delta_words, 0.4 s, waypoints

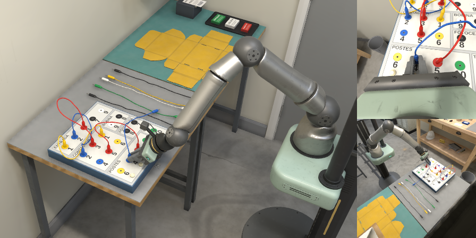R -102 1224 1148, -70 69 17, 24 0 97, 11. Camera 1284, 4 67 74, 100 -6 0

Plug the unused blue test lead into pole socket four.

R up 2 tipaway 0 open 15
